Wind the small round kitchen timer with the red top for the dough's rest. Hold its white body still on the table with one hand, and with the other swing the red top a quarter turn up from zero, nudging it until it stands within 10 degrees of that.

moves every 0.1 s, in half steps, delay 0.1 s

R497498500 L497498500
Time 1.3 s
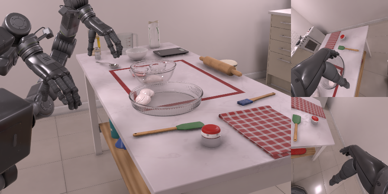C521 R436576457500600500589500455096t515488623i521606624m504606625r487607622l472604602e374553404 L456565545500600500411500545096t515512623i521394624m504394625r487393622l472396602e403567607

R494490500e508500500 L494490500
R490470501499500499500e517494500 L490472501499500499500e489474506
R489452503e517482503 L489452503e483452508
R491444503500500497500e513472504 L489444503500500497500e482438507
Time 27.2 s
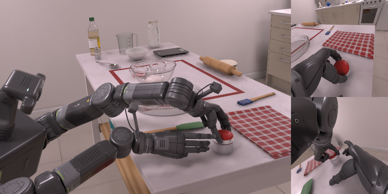C521 R527618469565536567575481437096t515488623i527643596m504606625r487607622l482532570e416619404 L554620475540590481453503412056t515490625i524419625m506419625r490459565l479461559e461598509

Lt501475496i499512498m500513497r500500497l501499497
Lr500500497
Ll500500498
Li499512499r500500497l500500498
L491498503
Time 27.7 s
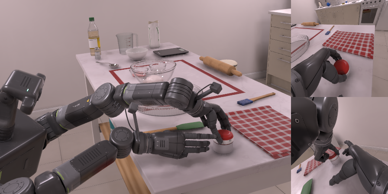C521 R527618469565536567575481437096t515488623i527643596m504606625r487607622l482532570e416619404 L554620475540590481453503412055t515489624i524420625m506419625r490459561l479460555e461598509

R499500501 L477498503r500499497l500499498
R501504501 L463498503e508484542
R503508503 L453498504
R507512504500502500500 L453498504r500499498l500499498
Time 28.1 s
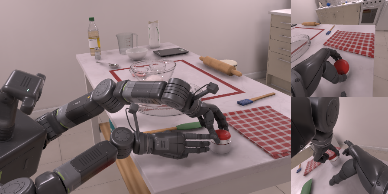C521 R527619469565536567575481437096t515488623i527643596m504606625r487607622l482532570e416620405 L549620475540590481453503412054t515489624i525420625m507419625r490459558l478459553e462594518

R518514507 L465498504
R534516512 L482498501
R551520517 L492498500
R561522522
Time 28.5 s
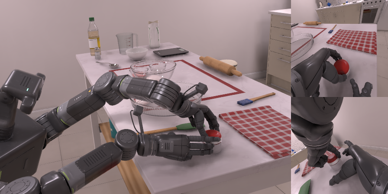C521 R532622471565536567575481437096t515488623i527643596m504606625r487607622l482532570e418621409 L544620476540590481453503412054t515489624i525420625m507419625r490458556l478458551e462592522

R554516520
R540508514 L494498500
R520502506
hold
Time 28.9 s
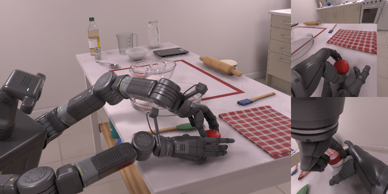C521 R543626475565536567575481437096t515488623i527643596m504606625r487607622l482532570e423623425 L544620476540590481453503412055t515489624i525420625m507419625r490458556l478458551e462591522

hold
hold
Rt499509501m500487501r500492501l500500501
Rt498517502r499487503
Rt498524503m499487501r498487502l499500501
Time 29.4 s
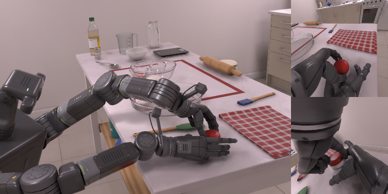C521 R544626475565536567575481437096t515489623i527643596m504604626r487605622l483532570e423623425 L544620476540590481453503412055t515489624i525420625m507419625r490458556l478458551e462591522

Rt500524501m500487500r499487501
Rt501520500m500488500r500487501l499500500
Rt502515498m500488499r501487500l500500499
Rt502517497m500489499r501487499
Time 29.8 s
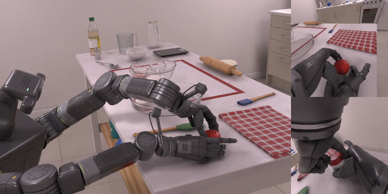C521 R544626476565536567575481437086t513514626i527643596m504586626r486586624l482532571e423624425 L544620476540590481453503412055t516489624i525420625m507419625r490458556l478458551e462591522

Rt502518498m500488499r501488499l501500498
Rt500519498m500490499r501487498l502500498
Rt498519498r501487498
Rt496521497m500493499r501487498l501500500
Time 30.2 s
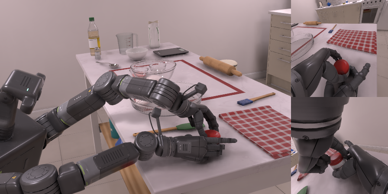C521 R544626476565536567575480437085t515513626i527643596m503583627r487579624l483532569e423624425 L544620476540590481453503412054t515489624i525420625m507419625r490458556l478458551e462591522

R496498499500500500500t495521496l500500502 Lt503475496i498512498r499499500
Rl498500504
hold
hold
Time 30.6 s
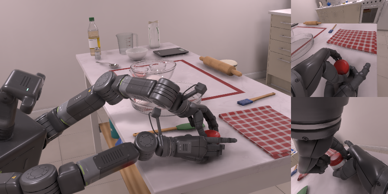C521 R544626475565536567575480437085t513512625i527643596m503583627r486579624l483532571e423623425 L544620476540590481453502412054t515489624i524420625m507419625r490457556l478458551e462591522

Rt499520497l500500498 L497498500500500500500e493494487
Rt498521497 Le486486486
Rt496521497 Le486484480
Rt495521496
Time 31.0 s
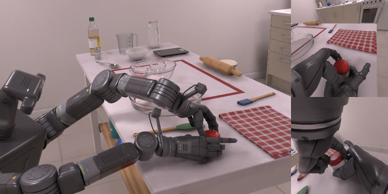C521 R544626475565536567575480437085t513512625i527643596m503583627r486579624l483532570e423624425 L544620476540590481452503412055t515489624i524420625m507419625r490457556l478458551e460589522

Rt494521496
Rt493522496
hold
hold
L499502501500518500500
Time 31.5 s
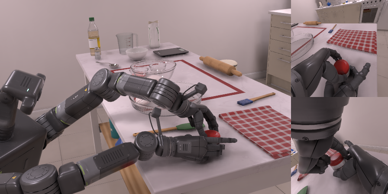C521 R544626475565536567575480437085t512513625i527643596m503583627r486579624l483532570e423624425 L544620476540590481453503412055t516489624i524420625m506419625r490457556l478458551e459588521

L500504503500538500500e521508561
L501504504499556501500e532526592
L504502504499566501500
L506502503500576500500t498475496m500511498
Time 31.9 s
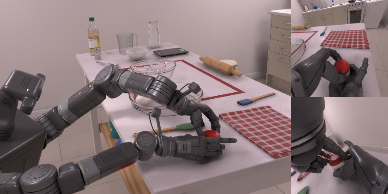C521 R544626475566536566575480437085t512513625i527643596m503583627r486579624l483532570e423624425 L544620476533590471431502428055t519490624i524420625m506420624r490457556l478458551e461589532

L504500501500584500500
L504502501499586501500
L506502500499588501500
L506502500500588500500t496475496
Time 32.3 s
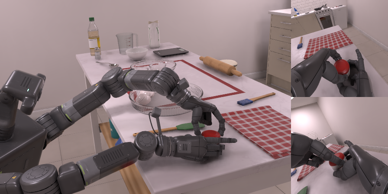C521 R544626475566536566575480437085t512513625i527643596m503583627r486579624l483532570e423624425 L544620476510590457402502482055t518490624i524420625m506420625r490457556l478458551e466597552

L504502499499586499500
L504502499497580500500
L503502497499572501500
L503502497500560500500
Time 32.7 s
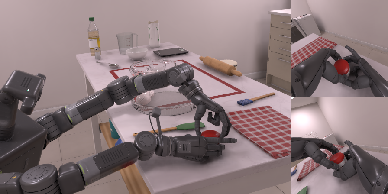C521 R544626475566536566575480437085t512513625i527643596m503583627r486579624l483532570e423624425 L545620476488590457405502531055t517490624i524421625m506420625r490457556l478458551e469605552

L500502497500546500500
L499502499500528500500
hold
Lt496475496i499511499
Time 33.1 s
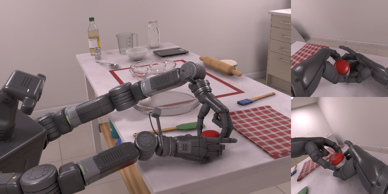C521 R544626475566536566575480437085t512513625i527643596m503583627r486579624l483532570e423624425 L545620475478589461416503555055t517490624i524421625m506420625r490457556l478458551e471607540

hold
hold
Rt501488499m500513500r500513500
Rt505479498r501513500
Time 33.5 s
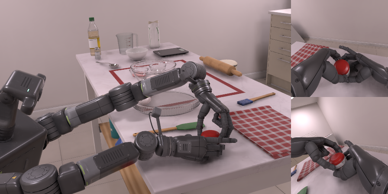C521 R544626475566536566575480437085t512513625i527643596m503583627r486579624l483532570e423624425 L545620475477589461416503555055t517490624i524421625m506420625r490457556l478458551e471607540

Rt509477498m500513500r502513500
Rt504481498m500513499r500513498
Rt497487497m500507499r499509499l499500501
Rt494494498m500503500r498506500
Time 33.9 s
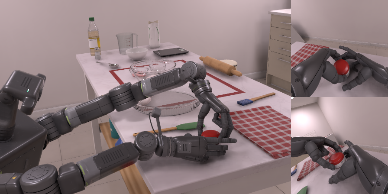C521 R544626475565536567575480437096t517487622i527643596m503602626r487598623l483532570e423624424 L545620475477589461416503555055t515490624i524421625m506419625r490457556l478458551e471607540

Rt495497498m500498500r499502501
hold
Rt499500500
hold
hold
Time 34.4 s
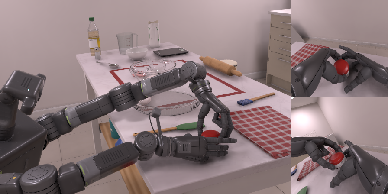C521 R544626475565536567575480437096t512484621i527643596m503600626r486600624l482532571e423624424 L545620475477589461416503555055t515490624i524421625m506419625r490457556l478458551e471607540

R485496487t500499500l500500499 L497502500
R472494474 L497500500
R459492459t501502501r500501499 L497498500
R451490456t502506502r501501498 L497496500
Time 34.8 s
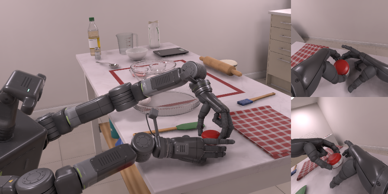C521 R541626472565536567575480437096t512483621i527643596m503600626r486600624l482532570e422624420 L545620475477589462417502555055t514490624i524421625m506419625r490457556l478458551e471607539

R445484456t502507502m501501499r501502498 L506496506500490500500
R444476460t502506502r501501499 L515496510500480500500t501475496i498511499
R445468464 L527496516500470497500
R449464469t501503501r501500499e469476452 L531496514500470497500
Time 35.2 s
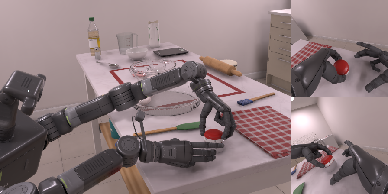C521 R529621463566536566575480437096t515491624i527643596m504601625r487602622l482532570e415622402 L549620477482590459411502545054t513489624i524421625m506419625r490457556l478458551e471607540

R452462471e472474460 L527498513500476500500
R458462477e475474469 L518498507500484500500t503475496
R465466484 L510500504500490500500
R475472491 L507500504501494499500
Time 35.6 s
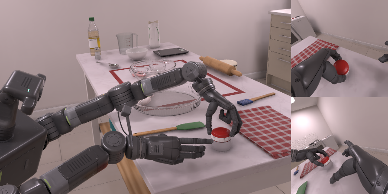C521 R522615458566536567575480437096t515492624i527643596m504601625r488602621l482532570e411618395 L554620479487590457406502534055t513489624i524421625m506419625r490457556l478458551e470606538

R486484494
hold
hold
Lt504475496
R497498500
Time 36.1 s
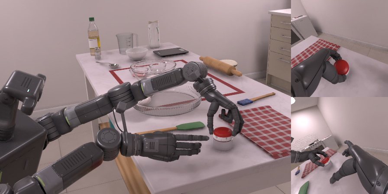C521 R520613457565536567575480437096t515492624i527643596m504601625r488602621l482532570e409615393 L555620479488590458405502532055t514489624i524420625m506419625r490457556l478458551e470606536

hold
L494500500
L494502497
hold
hold
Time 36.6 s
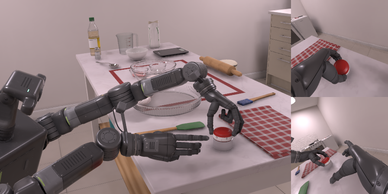C521 R520612457565536567575480437096t515492624i527643596m504601625r488602621l482532570e409615393 L555620479488590457405503532055t515489624i524420625m506419625r490457556l478458551e470606537

L496502499500500500500
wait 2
Lt500487499i499506499m500506499
Lt499500500i500501500m500500501
L494500497t500501500i500499500m500499500
Lt500501500i500498500m500498500
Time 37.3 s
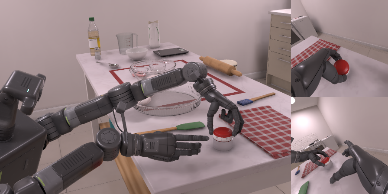C521 R520613457565536567575480437096t515492624i527643596m504601625r488602621l482532570e409615393 L555620479488590457405503532056t515491624i524420625m506419625r490457556l478458551e470606537

Lt500501500i500497500m500497500
Lt500502500i500497500m500497500
Lt500507500i500491500m500492500r500501502l500501503
Lt500511500i500487500m500488500r500502506
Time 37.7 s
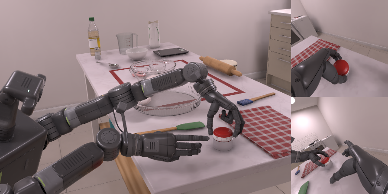C521 R520613457565536567575480437096t515492624i527643596m504601625r488602621l482532570e409615393 L555620479488590458405502532062t515494624i524417625m506415626r490457556l478458551e470606536

Lt500509500r500501505l501502506
Lr500501503
Lr500500502l500500503
Lt500499500r500500502l500500502
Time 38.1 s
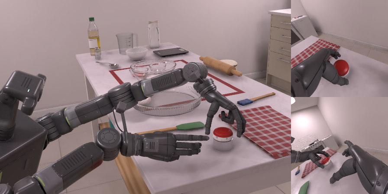C521 R520613457565536567575480437096t515492624i527643596m504601625r488602621l482532570e409615393 L555620479488590457405502532084t515503624i524405625m506404626r490459561l479460556e470606536

L493494501t500499500r500500502
L493486501r500500502
L490472501r500500502l501500501
L489462500r500500502
L480450503
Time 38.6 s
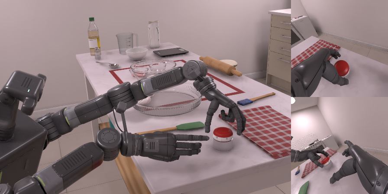C521 R520613457565536567575480437096t515492624i527643596m504601625r488602621l482532570e409615393 L555618479488590457405502532083t515503624i524404625m506404626r490459564l478461558e470605535

L465444504r500501501l500500501
L450438510e491474557
L442434515e487470564
L435430514e483466551
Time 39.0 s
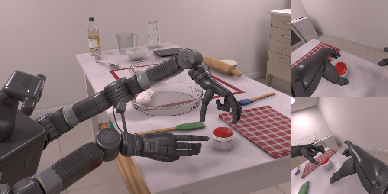C521 R520613457565536567575480437096t515492624i527643596m504601625r488602621l482532570e409615393 L550607480488590458405503532083t515503624i524404625m506404626r490460566l479461560e468599536

L443444508
L467470504
R499498499 L489492500
hold
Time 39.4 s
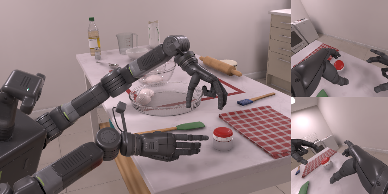C521 R519612457565536567575480437096t515492624i527643596m504601625r488602621l482532570e408615393 L540596482488590457405503532083t515503624i524404625m506404626r490460566l478461560e464594546

hold
hold
hold
L497496500
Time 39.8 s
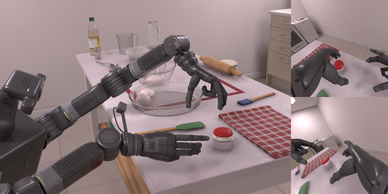C521 R520613457565536567575480437096t515492624i527643596m504601625r488602621l482532570e409615393 L540596482488590457405502532083t515503624i524404625m506404626r490460566l478461560e464594545

L497496500
hold
L496496499
hold
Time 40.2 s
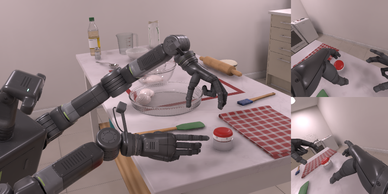C521 R520613457565536567575480437096t515492624i527643596m504601625r488602621l482532570e409615393 L540596482488590457405502532083t515503624i524404625m506404626r490460566l478461560e464594545

hold
hold
hold
hold
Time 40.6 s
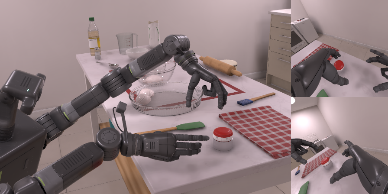C521 R520613457565536567575480437096t515492624i527643596m504601625r488602621l482532570e409615393 L540596482488590457405502532083t515503624i524404625m506404626r490460566l478461560e464593545

hold
hold
hold
hold
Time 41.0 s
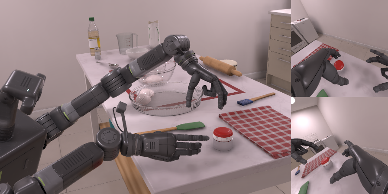C521 R520613457565536567575480437096t515492624i527643596m504601625r488602621l482532570e409615393 L540596482488590457405502532083t515503624i524404625m506404626r490460566l478461560e464594545

done
